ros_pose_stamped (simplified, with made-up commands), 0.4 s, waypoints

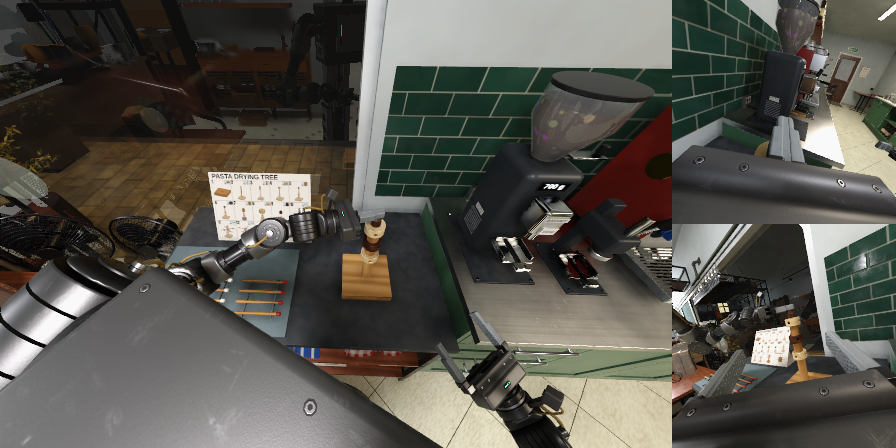R 371 -130 1092, 48 84 24, 87 -50 0, 110. L 554 134 1167, 68 -74 -2, -74 -68 0, 0. Base. Camera 117 36 1611, 58 31 -75, 47 -88 0
right_pose: {position: {x: 0.3713, y: -0.1303, z: 1.0921}, orientation: {x: -0.533, y: -0.309, z: -0.681, w: 0.396}}
right_gripper: {position: 0.1100}
left_pose: {position: {x: 0.5538, y: 0.1337, z: 1.1669}, orientation: {x: 0.655, y: -0.288, z: 0.640, w: 0.281}}
left_gripper: {position: 0.0000}
base: {forward: 0.0000, left: 0.0000, turn_left: 0.000}

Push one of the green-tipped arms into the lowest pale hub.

right_pose: {position: {x: 0.3726, y: -0.1299, z: 1.0922}, orientation: {x: -0.533, y: -0.309, z: -0.681, w: 0.396}}
left_pose: {position: {x: 0.5547, y: 0.1338, z: 1.1882}, orientation: {x: 0.658, y: -0.289, z: 0.636, w: 0.280}}
base: {forward: 0.0000, left: 0.0002, turn_left: 0.000}
